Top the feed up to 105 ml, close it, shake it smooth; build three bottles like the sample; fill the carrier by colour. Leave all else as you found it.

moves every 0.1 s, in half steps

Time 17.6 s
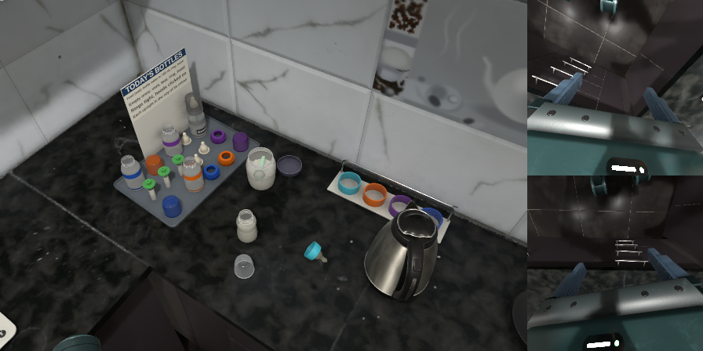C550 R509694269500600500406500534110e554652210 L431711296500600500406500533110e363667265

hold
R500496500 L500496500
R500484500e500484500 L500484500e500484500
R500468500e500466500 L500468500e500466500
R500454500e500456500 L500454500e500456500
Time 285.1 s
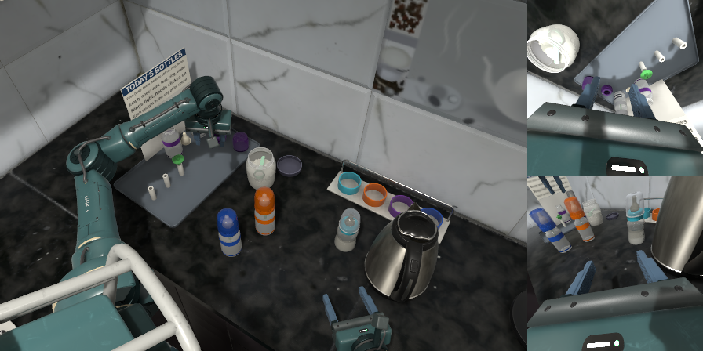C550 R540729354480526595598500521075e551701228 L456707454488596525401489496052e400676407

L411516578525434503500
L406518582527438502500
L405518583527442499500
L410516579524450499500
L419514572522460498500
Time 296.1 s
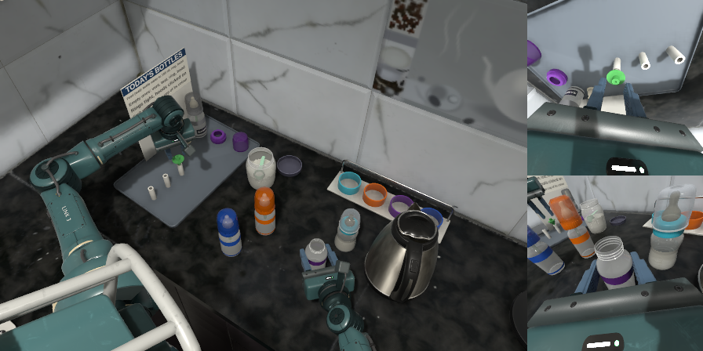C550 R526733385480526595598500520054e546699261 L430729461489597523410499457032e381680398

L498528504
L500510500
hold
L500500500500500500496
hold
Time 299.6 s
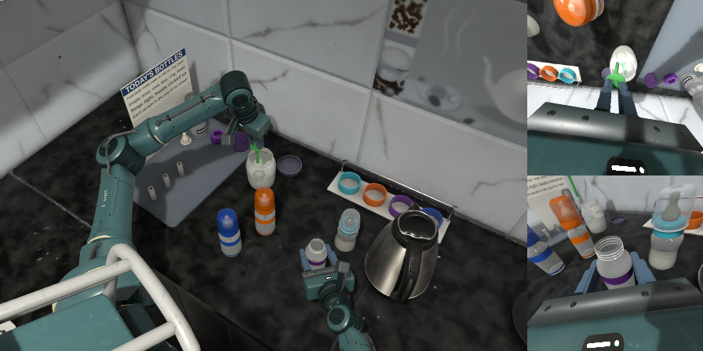C550 R526733385480526595598500520054e546700261 L493697439517597519427500569013e416675411

L582488420500568500500
L577490411499568498500
L570494401499568498500e543492499
L562500395500566500500e542492498
L554502388500564500500
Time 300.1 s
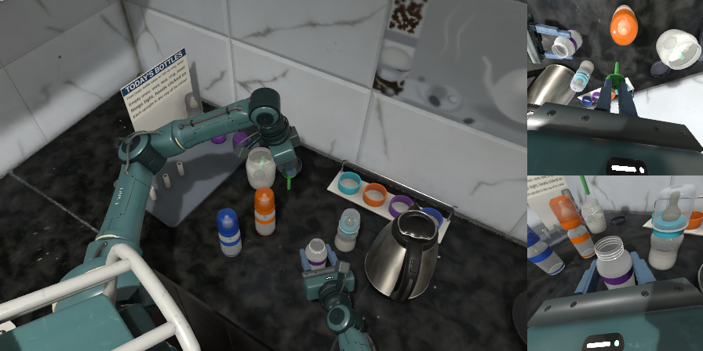C550 R526733385480526595598500520054e546700261 L513696414525597505482500598013e429673411

L551504384500562500500
L549504385499556498500
L547506389499550498500
L541508404500538500500e554496488
L532514424500528500500e543498489
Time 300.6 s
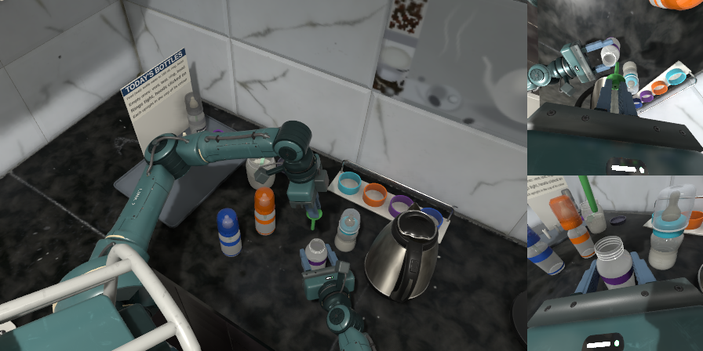C550 R526733385480526595598500520054e546700261 L525697385525597494527500596013e444673409

L518526455500518500500e523506494
L506534482500510500500e503512500
L502524496
L500508500
hold
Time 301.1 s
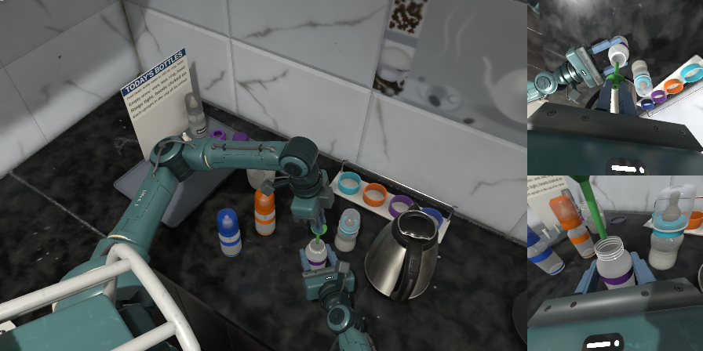C550 R526733385480526595598500520054e546700261 L527703381524597492534500594013e446674408

hold
hold
L502510503497500502500
L504524505495500504500
L502538503
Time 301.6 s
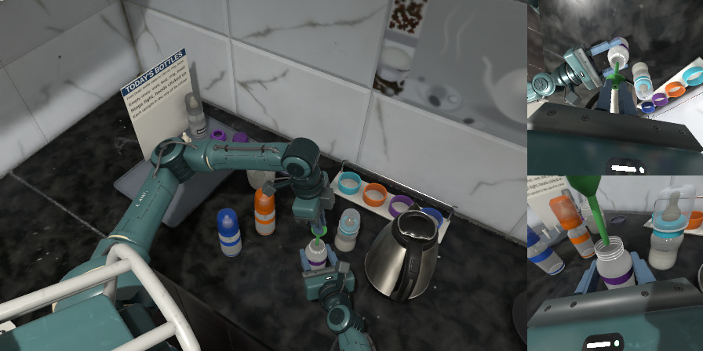C550 R526733385480526595598500520054e546700261 L527706382523597490533502594013e446676408

L501544502
L498548501
L500548500
L500542500
L500532500
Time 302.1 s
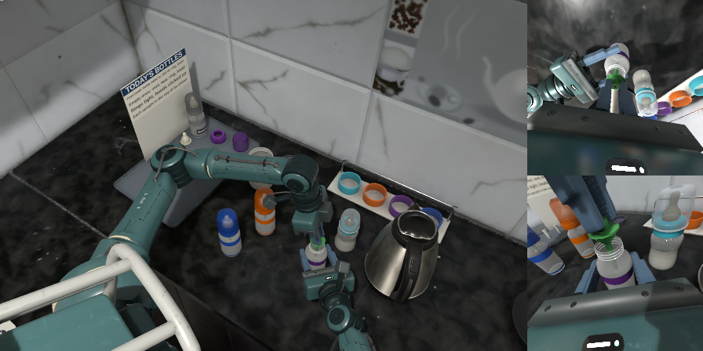C550 R526733385480526595598500520054e546700261 L527718382523597490534502594013e445681409

L500524500
L500518500500500500519
L500512500
hold
hold
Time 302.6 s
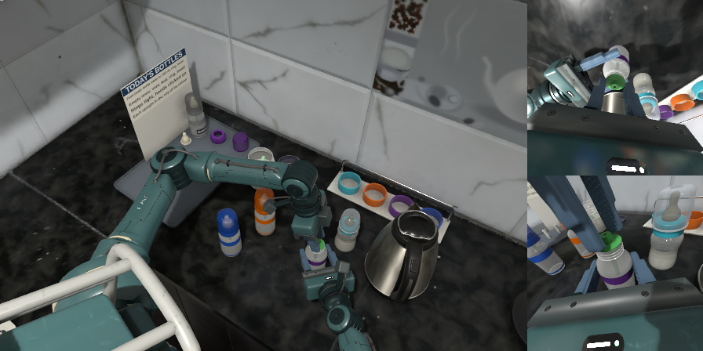C550 R526733385480526595598500520054e546700261 L527721382523597490534502594032e444683409

hold
hold
L497474502500498500496
L493452508501496502500
L485444527501490504500
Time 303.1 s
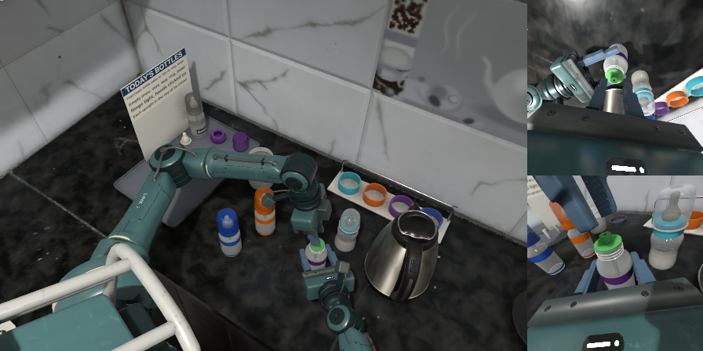C550 R526733385480526595598500520054e546700261 L526715383522597491531502595028e444681409

L480450549501482507496
L472460581503470510500e478476505
L466466606506460513500e475474504
L463470618508452514500e477478503
L461470622508446514500e486482501
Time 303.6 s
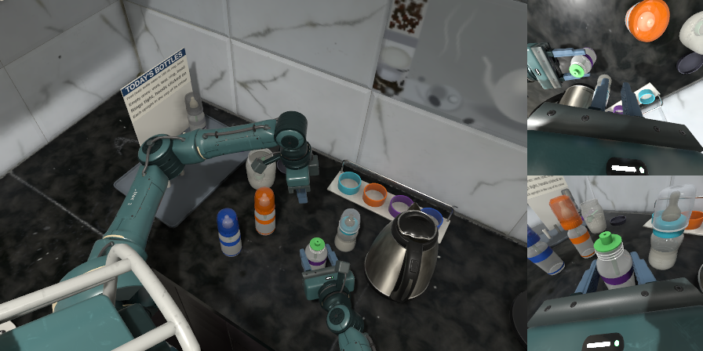C550 R526733385480526595598500520054e546700261 L518704408513599501497499600024e439674410

L461468625510442513500e494480499
L458470625514438512500e499478498
L454474623517434512500
L450480621520432510500
L441490615522432505500
